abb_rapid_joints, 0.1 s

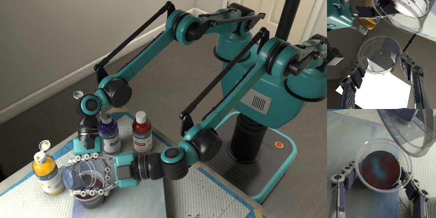R joints 3 74 109 42 61 118, 915 -79 837, 52 56 -65, 73 -68 0, 83. L joints -5 68 114 74 40 -34, 936 -67 959, 70 -69 -18, 41 60 -69, 67. Torso joints 67. Camera 1100 394 1644, -51 -48 -71, -69 73 0
T_ROB_R: MoveAbsJ [3.2,74.0,108.5,42.0,60.6,118.0], vmax, fine, tool0;
T_ROB_R: g_MoveTo 83.1;
T_ROB_L: MoveAbsJ [-5.4,68.5,114.3,74.3,40.3,-33.6], vmax, fine, tool0;
T_ROB_L: g_MoveTo 67.3;
Set_torso [66.6];

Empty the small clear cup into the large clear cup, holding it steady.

T_ROB_R: MoveAbsJ [3.2,74.2,108.4,42.0,60.7,118.0], vmax, fine, tool0;
T_ROB_R: g_MoveTo 81.0;
T_ROB_L: g_MoveTo 66.0;
